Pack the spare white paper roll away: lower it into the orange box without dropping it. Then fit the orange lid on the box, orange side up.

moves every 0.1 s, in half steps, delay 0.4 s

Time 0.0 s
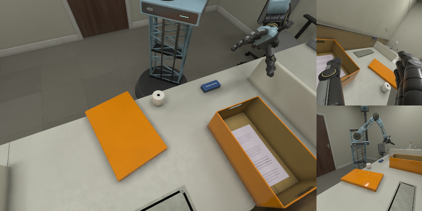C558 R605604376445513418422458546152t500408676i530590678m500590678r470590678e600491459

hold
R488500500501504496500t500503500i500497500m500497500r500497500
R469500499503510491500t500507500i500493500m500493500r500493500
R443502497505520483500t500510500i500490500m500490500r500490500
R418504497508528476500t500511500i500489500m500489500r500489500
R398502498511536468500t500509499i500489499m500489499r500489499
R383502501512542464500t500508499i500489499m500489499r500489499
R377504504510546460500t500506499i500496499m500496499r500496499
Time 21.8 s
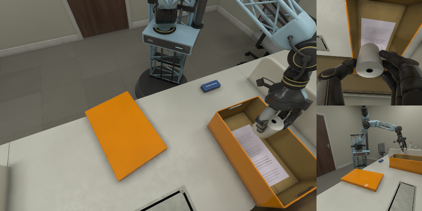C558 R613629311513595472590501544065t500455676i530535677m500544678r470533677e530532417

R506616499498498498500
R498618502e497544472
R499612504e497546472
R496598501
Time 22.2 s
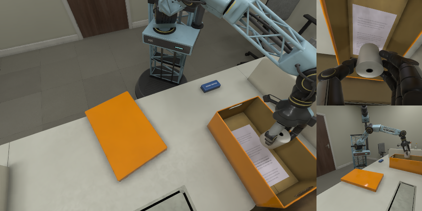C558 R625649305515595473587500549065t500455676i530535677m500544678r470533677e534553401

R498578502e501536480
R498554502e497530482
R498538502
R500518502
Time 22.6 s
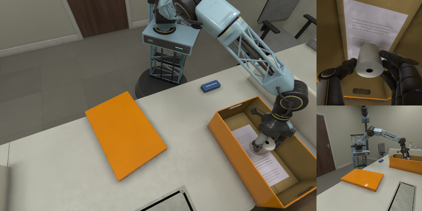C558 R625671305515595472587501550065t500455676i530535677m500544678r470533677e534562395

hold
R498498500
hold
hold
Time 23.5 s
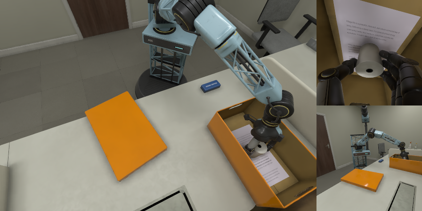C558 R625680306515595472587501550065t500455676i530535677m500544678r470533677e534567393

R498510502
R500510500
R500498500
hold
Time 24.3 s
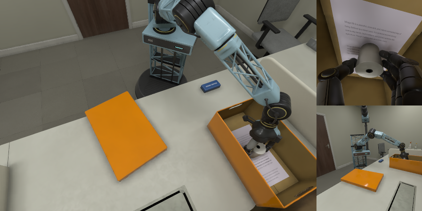C558 R625683305515595472587500550065t500455676i530535677m500544678r470533677e534568392

Rt500510499i500496500m500490499r500497500
Rt500503500i500499500m500497500r500499500
Rt500499500i500501500m500501500r500501500
hold
R498500500t500499500i500501500m500501500r500501500
Ri500501500m500501500r500502500
Rt500497500i500504500m500503500r500504500
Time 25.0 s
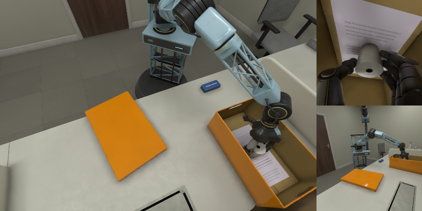C558 R625683306515595472587501550067t500454676i530535678m500545678r470534677e534568392

Rt500493500i500512500m500507500r500512500
Rt500489500i500515501m500510500r500517501
Rt500492500m500507500
Rt500497500i500507500m500503500
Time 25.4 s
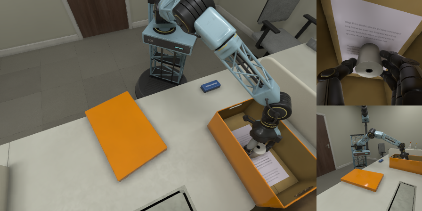C558 R625683306515595472587501550070t500453676i530537678m500546678r470536677e534568392

Rm500499500r500503500
Rm500498500
hold
hold
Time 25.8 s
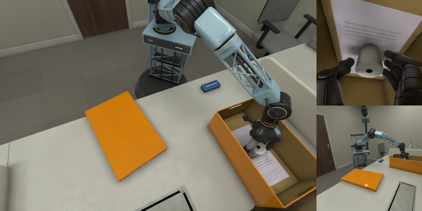C558 R625683306515595472587501550087t500444676i530551678m500555678r470551678e534568392

R500482502t500498500i500503500m500502500r500503500
R500464502t500495500i500507500m500506500r500506500
R500442500t500491500i500510500m500509500r500510500
R498432500t500489500i500511500m500511500r500511500
R491416506t500490500i500509500m500509500r500509500
R477412518
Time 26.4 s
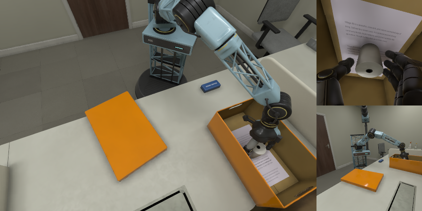C558 R625681306515595472587501550086t500444676i530553678m500554678r470553678e534566393

R449434533
R423470551e430436534
R409494561
R407500564
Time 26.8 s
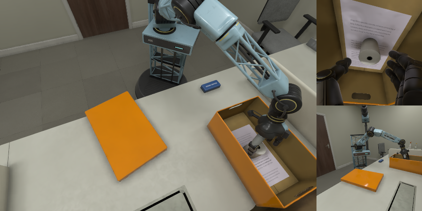C558 R624667306515595472587501550108t500434676i530565678m500565679r470565678e531558397

R411500561
R414502558
R429502550
R447500545
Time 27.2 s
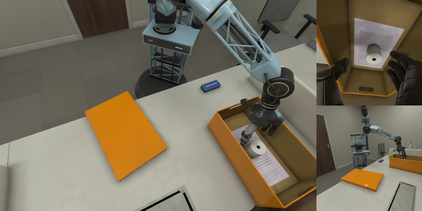C558 R609661317515595471587501550111t500432676i530566678m500566679r470566678e517544405

R467500536
R478500530t500498499
R486502525
R490500524
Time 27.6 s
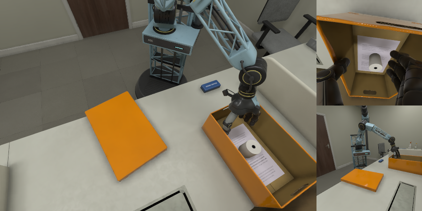C558 R596661327516595471587501550111t500432676i530566678m500566679r470566678e510536412

R490500524
R489498522
Rt500500501
R497500507
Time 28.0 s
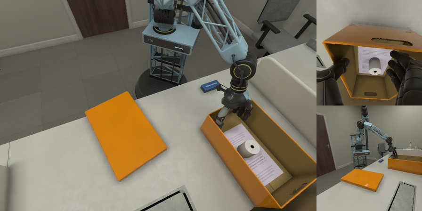C558 R591661334515595472587501550111t500432676i530566678m500566679r470566678e507532417

hold
Rt500501500
hold
hold
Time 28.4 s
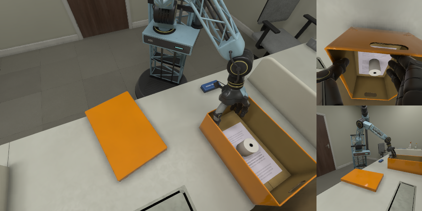C558 R589660338515595472587501550113t500430676i530566678m500566679r470566678e506529420

R500500500i500501500e515492508
Re531482517
Re540478522
Re538480522
Re536484521
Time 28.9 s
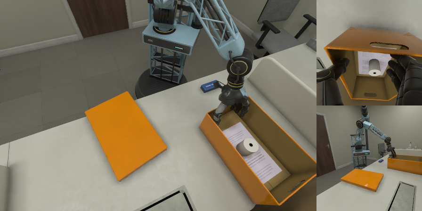C558 R589661338515595472587500550112t500431676i530566678m500566679r470566678e506530419

Re536486521
Re535486519
R500500502e535488519
Re535488517
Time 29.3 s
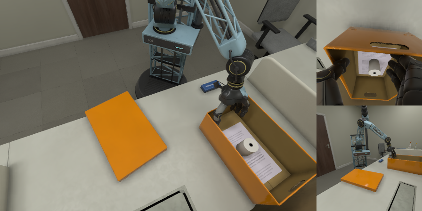C558 R589661338515595472587500550111t500432676i530567678m500566679r470566678e514525424

R500498500e531490517
R501484496i500499500e519490515
R503466491e502490514
R506442487e492486515
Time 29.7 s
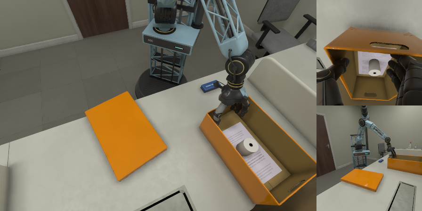C558 R589661338515595472587500550111t500432676i530567678m500566679r470566678e521523427

R505428481e489486518
R499412470502506498500
R489400455503514495500
R460414438506530489500
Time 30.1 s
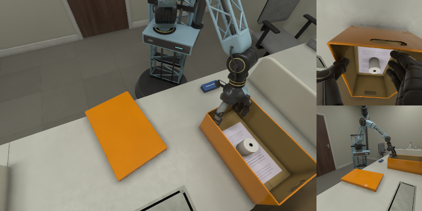C558 R590655336515595472587501550111t500432676i530566678m500566679r470566678e523521430

R431446426512544484500
R408480420513554480500
R402496421513556480500
R401504429513556480500
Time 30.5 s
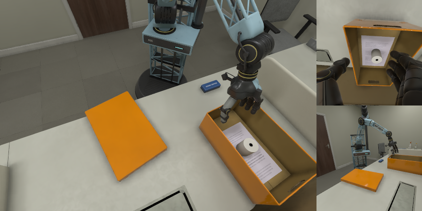C558 R587636328516595472591497541111t500432676i530566678m500566678r470566678e519518433

R398506431513556480500
R392508434513556482500
R391506439513556482500
R387508443513556482500
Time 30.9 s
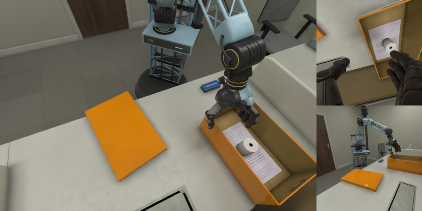C558 R568634313519595474598481504111t500432676i530566678m500566679r470566678e512522428

R384510448513554482500
R379512455515554481500
R376514459517554481500
R373516466518556483500
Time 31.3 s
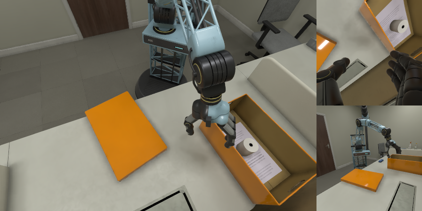C558 R546636301522594475588470464111t500432676i530566678m500566679r470566678e504527423

R372516472518554483500
R371518480519554483500
R370520485519554481500
R369522491519554481500
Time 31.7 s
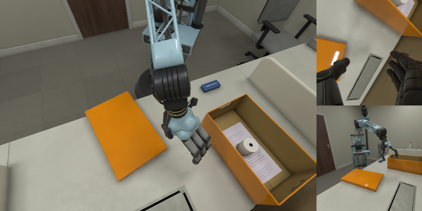C558 R522638294525594477564466431111t500432676i530566678m500566679r470566678e495533418

R368522497521554482500
R367522503521552482500
R368524509523552480500
R367524517523552480500
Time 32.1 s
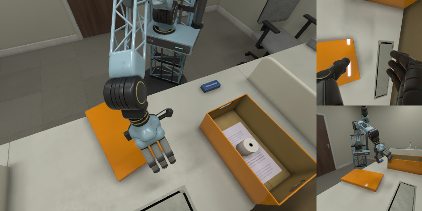C558 R496642291529593479528471409111t500432676i530566678m500566679r470566678e485539414

R368526523525552480500
R371526531525550480500
R370526537527550479500
R372526545527550479500
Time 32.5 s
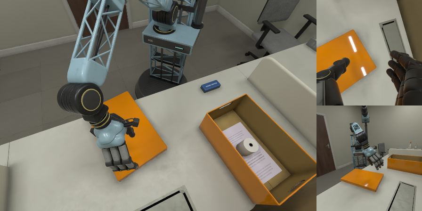C558 R469647293535592482490485402112t500432676i530566678m500566678r470566678e474547412

R374526551527548479500
R377526556529548477500
R378526562530546475500
R382526570530546475500
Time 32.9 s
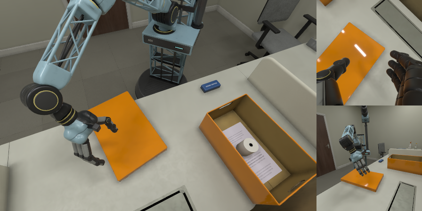C558 R444652301542589485455506411112t500432676i530566678m500566679r470566678e461555412

R383524578530544475500
R388522585532542473500
R391522589534542472500
R398520594534540472500
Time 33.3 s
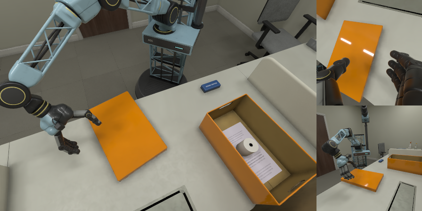C558 R420657314552584487432531434112t500432676i530566678m500566678r470566678e447565415

R403516599532538473500e436556529
R407518604534534470500e452564518
R412522607534532470500e462570506
R428542603532530471500e470576501
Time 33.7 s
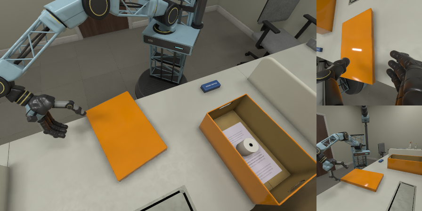C558 R402660329562577487425554461112t500432676i530566678m500566679r470566678e436573420

R446564594528528473500e473576498
R478584564521520480500
R503586532512510488500
R518568509505502495500
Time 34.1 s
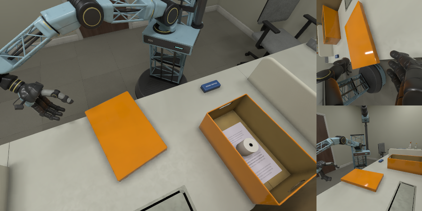C558 R382665353575565486434575497112t500432676i530566678m500566678r470566678e424588424

R516552501
R510524498
hold
hold
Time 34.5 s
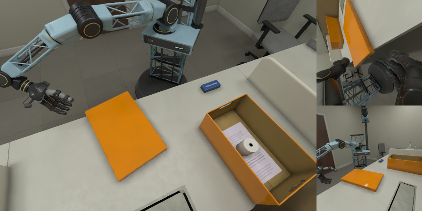C558 R381681362580558485443581511112t500432676i530566678m500566678r470566678e421599424

hold
hold
R506514497
R511528492
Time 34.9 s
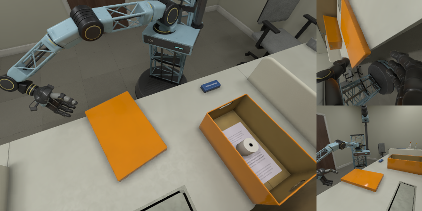C558 R382684362580558485443581511112t500432676i530566678m500566678r470566678e421599423

R522546486
R528554483500502502500
R538554486
R541544487
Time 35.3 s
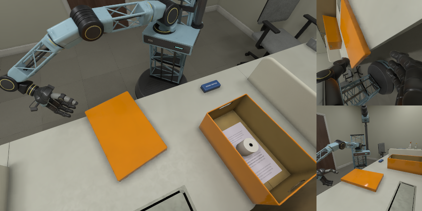C558 R383685362580559485443581511112t500432676i530566678m500566678r470566678e421599423

R539530490
R529518493
R516508497
hold
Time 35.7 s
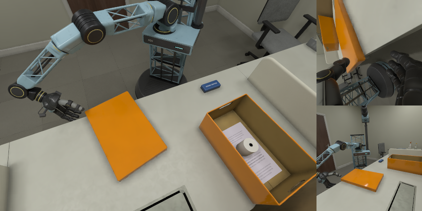C558 R390697358579559485442581511112t500432676i530566678m500566678r470566678e424602419

hold
hold
R500502500
R500506500e501510494
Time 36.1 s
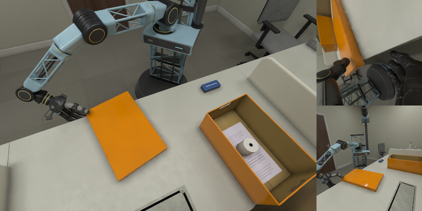C558 R394699357579559484442581512112t500432676i530566678m500566678r470566678e426600418

R500510500
R500512500
R500512500
R500512500
R500514500
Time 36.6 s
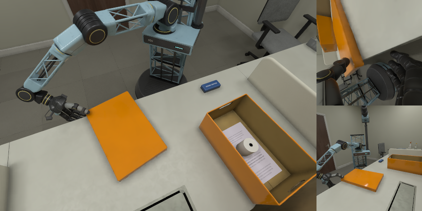C558 R394700357579559485442581512112t500432676i530566678m500566678r470566678e426601417

R500498500
Rt500504501
Rt500505501
hold
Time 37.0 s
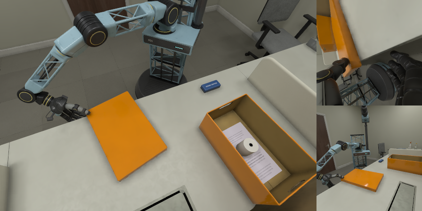C558 R393702357579559484442581511115t500428675i530566678m500566678r470566678e426603417

hold
hold
R500502500
R503504504500498500500
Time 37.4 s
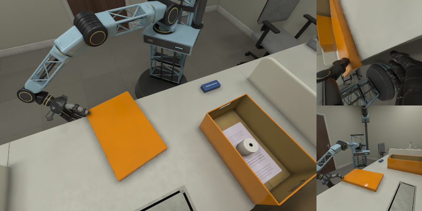C558 R394701357579559484442581511113t500430676i530566678m500566678r470566678e426603417

R511504516t500503501
R522504535
R533502551
R536502561t500505501
R539502563
R539502565t500506500e524444498
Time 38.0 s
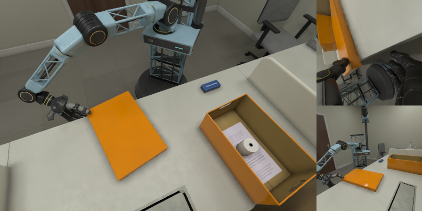C558 R395702360580558485443581511114t500429676i530566678m500566678r470566678e427600417

R539502565502498502500
R539502563t500507500
R531502552
R524502539
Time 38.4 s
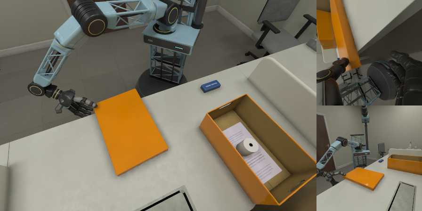C558 R403702372580558484443581511114t500429676i530566678m500566678r470566678e430587418

R513500520
hold
R500496500t500504501
R500488498
